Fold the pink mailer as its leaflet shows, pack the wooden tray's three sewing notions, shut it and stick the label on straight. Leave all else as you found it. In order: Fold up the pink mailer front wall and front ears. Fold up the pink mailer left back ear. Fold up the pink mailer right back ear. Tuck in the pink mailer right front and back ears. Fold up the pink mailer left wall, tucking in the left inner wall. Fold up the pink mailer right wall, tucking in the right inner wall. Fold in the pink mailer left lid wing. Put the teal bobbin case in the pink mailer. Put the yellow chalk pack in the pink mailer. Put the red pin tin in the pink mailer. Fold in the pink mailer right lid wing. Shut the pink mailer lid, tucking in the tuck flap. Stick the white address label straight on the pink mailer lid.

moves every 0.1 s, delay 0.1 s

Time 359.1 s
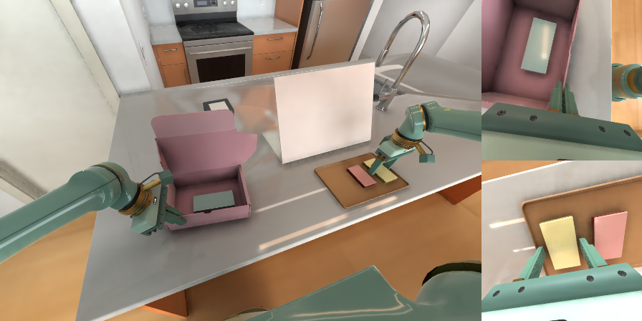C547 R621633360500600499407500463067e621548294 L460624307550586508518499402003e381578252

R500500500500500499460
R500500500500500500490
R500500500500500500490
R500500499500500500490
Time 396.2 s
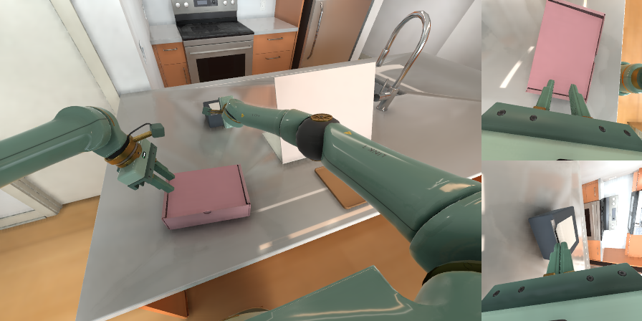C547 R477612423470549582483413546000e539565324 L452607324542591508519500402030e383556264

R500465476499491499500
R499472462500485500500e554480507
R500480448500481501500e558485502
R501487439501478501500e557491496
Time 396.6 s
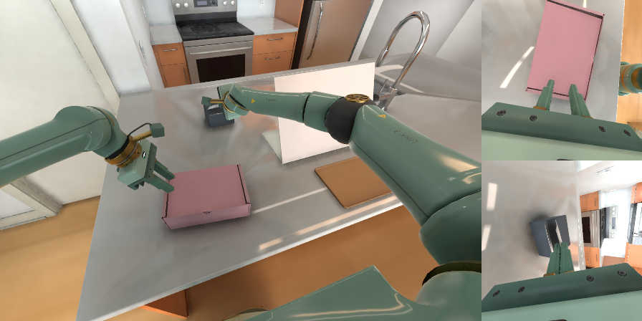C547 R477599414461551576476414545000e555556329 L452606325542590508519500402030e383556264

R501492435501476501500e552494492
R501497433500475501500e546494490
R502499434500473501500e542491488
R503499435500471501500e537483488
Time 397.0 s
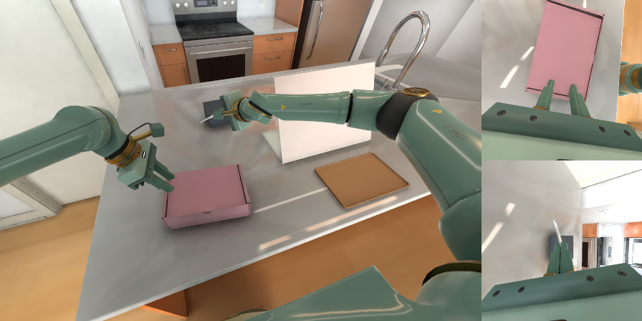C547 R477596388438550560464413535000e577553326 L452606325542590508519500402030e382556265

R505499441500472501500e526475491
R504500448500473502500e514462495
R504500452500474502500
R506499452500474501500
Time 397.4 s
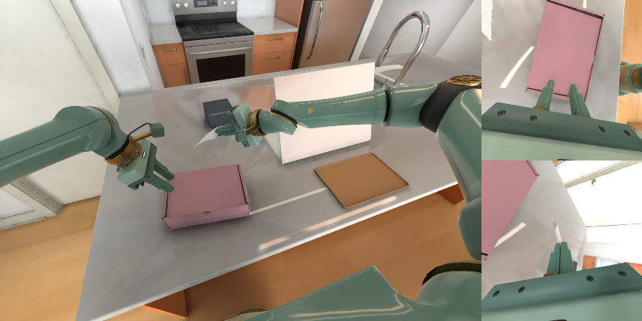C547 R479596363418548532455412518000e588544322 L452606325542591508519500402030e382556265

R509499450500474501500e479444499
R511501448500473500500e487464497
R511505447499473499500e497488498
R501508459499479499500
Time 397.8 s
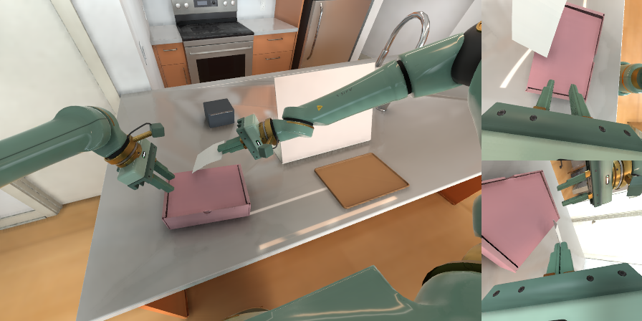C547 R483596343412547501453412500000e584524321 L452606325542590508519500402030e383556265

R487508474499488500500
R485505487
R493502495500498500500
hold
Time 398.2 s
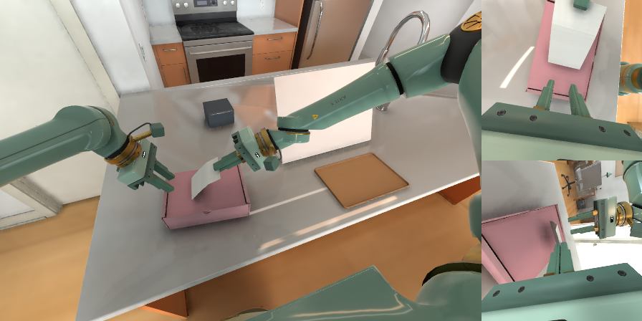C547 R480598330413547483454412492000e581525323 L452606324542591508519500402030e383556265

hold
R498510499 L514506503
R497521498500501500500 L526514506
R501525500 L528520506
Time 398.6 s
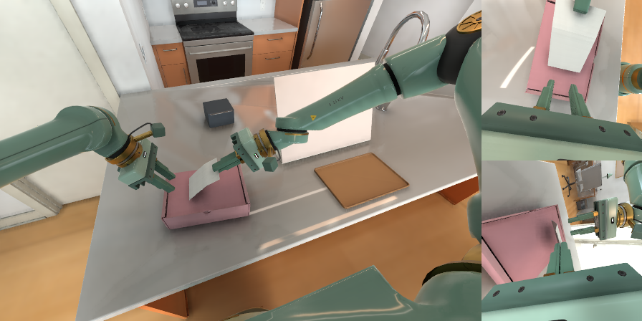C547 R480600330413547482454412491000e580526324 L454607325542590508519500402030e384557266

R506523501 L521521504
R507521500 L512515502
R506519500 L504510500
R504511501 L501507500
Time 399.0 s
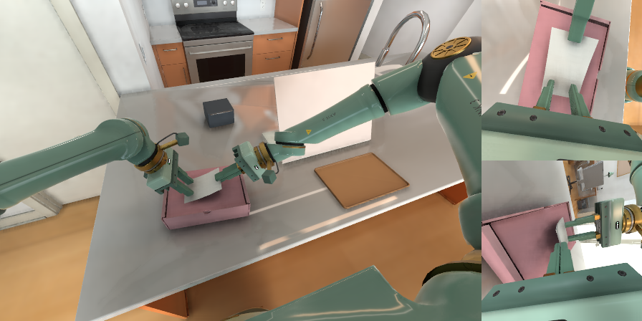C547 R481610330413547483454411492000e580535325 L463615327542591508519500402030e390562271

R501504500500500499500 L500506499
L500506499
R500500499500500500514
hold
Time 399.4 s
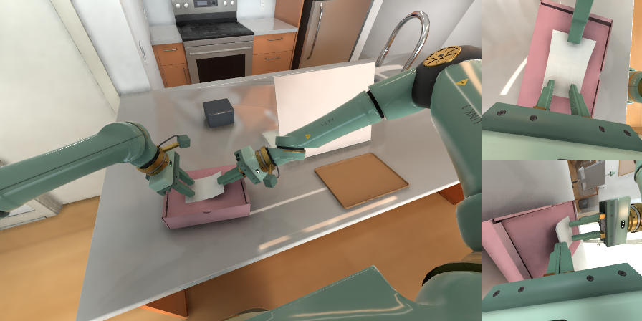C547 R482613331413547483454412492000e580537326 L463616327542590509519501402030e390563271

R500499500
hold
R501499501
R506499501e505499498
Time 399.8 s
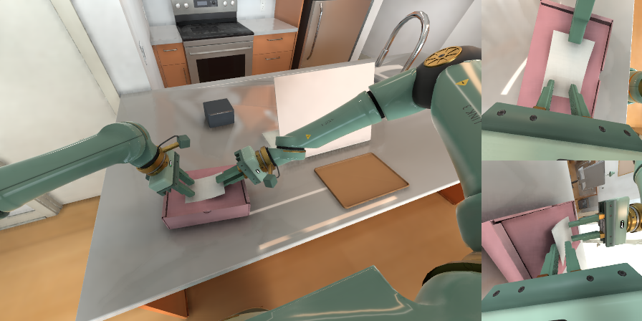C547 R482613331413547483454412492014e580537326 L463616327542590509519501402030e390563271

R512497502e510496496
R515496503e512494495
R517495504e514496494
R528488506499500505500e524496489
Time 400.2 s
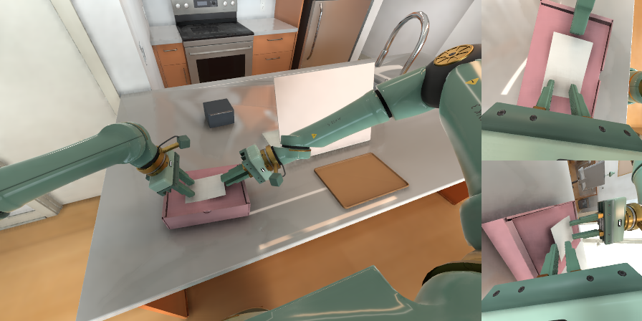C547 R486612331413547483454412492014e583535324 L463616328542590509519501402030e390563271

R541479507498500510531e538500481 L501504499
R548476506497500511500e546504474 L503499499
R549477505498499510540e546507470 L508493501
R549476504498499509533e540507469 L518492503
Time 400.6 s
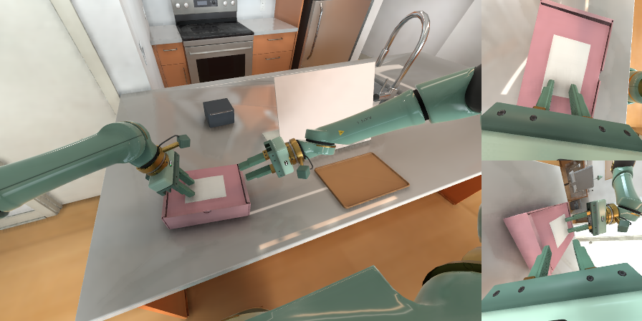C547 R502605334409537483464407494045e598535316 L464616327542590509519501402030e390562271

R547478503498500508540e536507469 L524495504
R529485501499500505532e521504480 L520501503
R510495500e507505492 L511508501
Re500500501 L503509501
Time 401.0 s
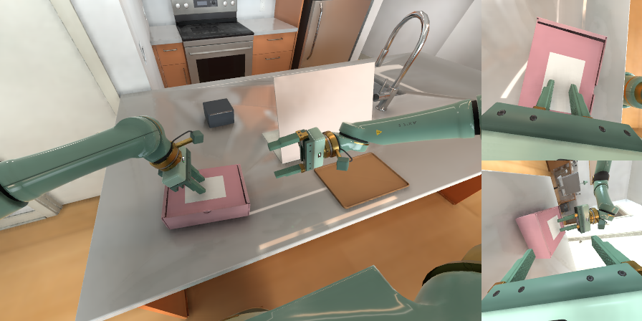C547 R519596335405527482474404496110e612537305 L471614329541591508519500402030e395562275

R499500500 L500508500
L500507499
L501506500
L503499500
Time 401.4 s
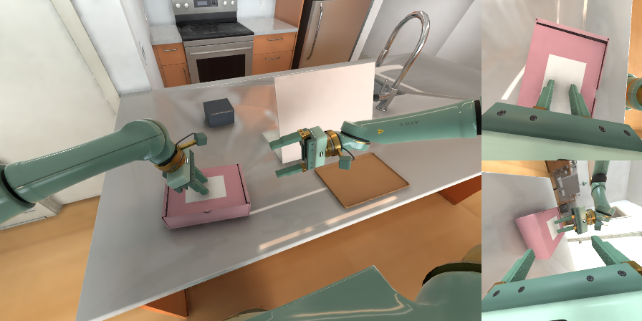C547 R519596335405526482474404496110e612537305 L473616329542590509519501402030e396563276

L507493501
L518491503
L524495504
L521502502
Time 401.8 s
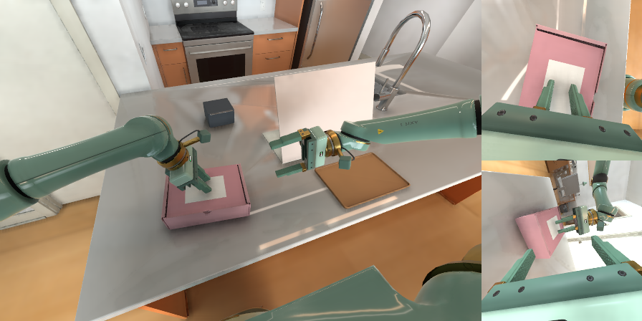C547 R519596335405526482474404496110e612537304 L476614330542591508519500402030e399561277

L511507501
L504509500
L501508500
L500507500
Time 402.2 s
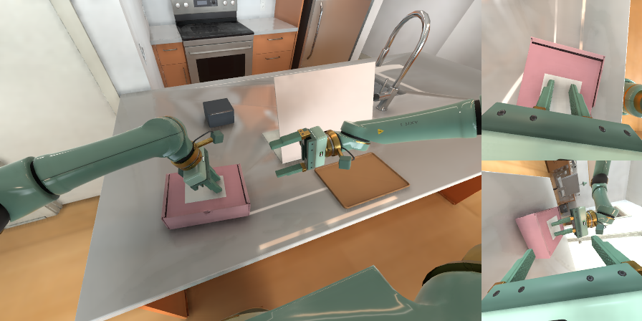C547 R519596335405526482474404496110e612537304 L482616330542591508519500402030e404563280

hold
hold
hold
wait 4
R500500501
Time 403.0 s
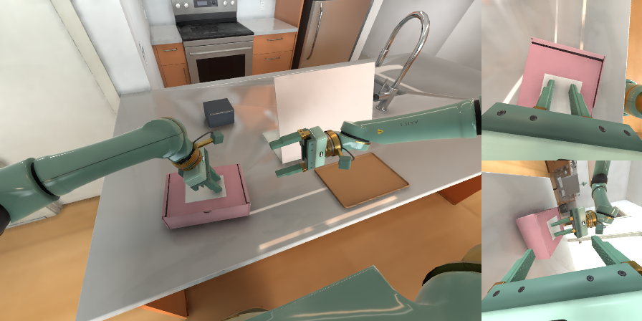C547 R519596335405526482474404496110e612537305 L482616331542590509519501402030e403563280

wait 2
L495494499498500500503
L488482497498500500522
L472472494
R499499499 L457470488500500500520
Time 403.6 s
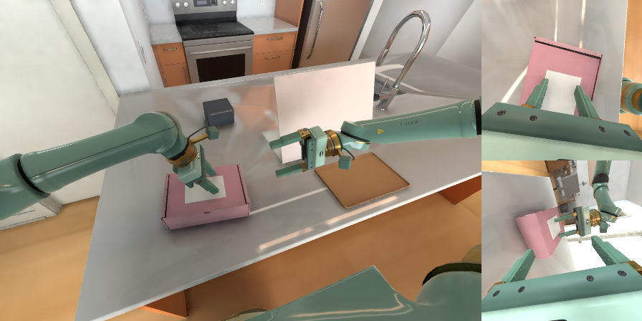C547 R519596335405526482474404496110e612537304 L478611329542591508519500402052e401561279

L449470486
L447472485500500500519
L447477483
L446480481499501500519
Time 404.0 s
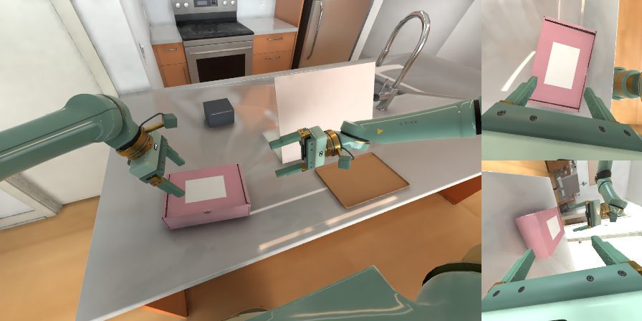C547 R519596335405526482474404496110e612537304 L457600324542590509520501402091e386554269

L445482480
L449484481
L467490488
L488496495
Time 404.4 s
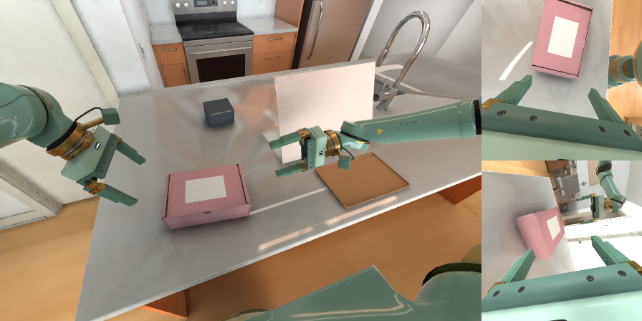C547 R519596335405526482474404496110e612537305 L436593317542590509519500402110e374550254

hold
hold
hold
hold
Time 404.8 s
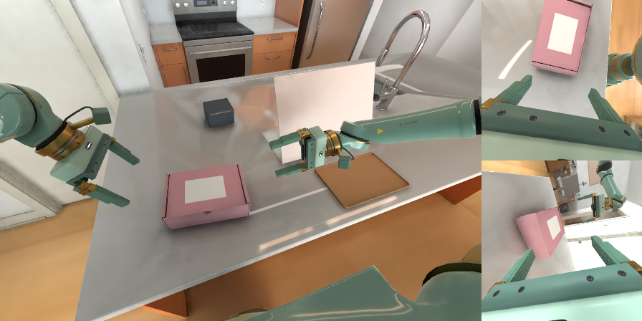C547 R519596335405526482474404496110e612537304 L435592316542591508519500402110e372549252

hold
hold
hold
hold
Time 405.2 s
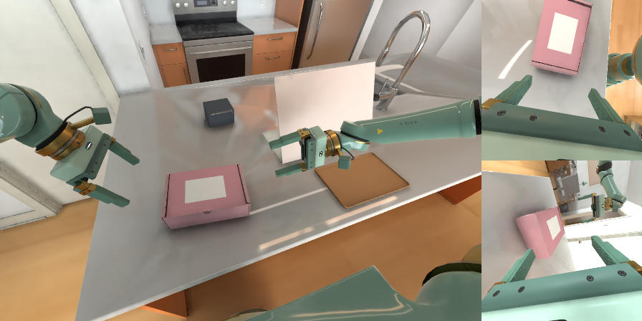C547 R519596335405526482474404496110e612537305 L435592316542591508519500402110e372549252

hold
hold
hold
hold
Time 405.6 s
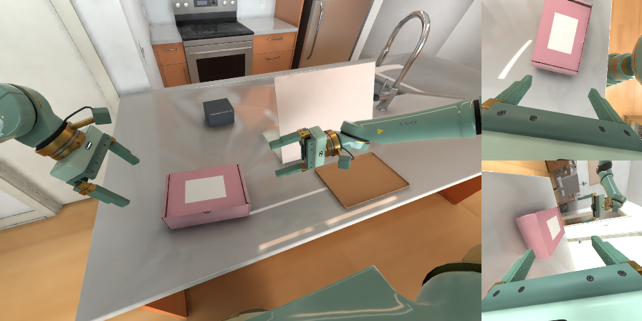C547 R519596335405526482474404496110e612537305 L435592316542591508519500402110e372549252

done
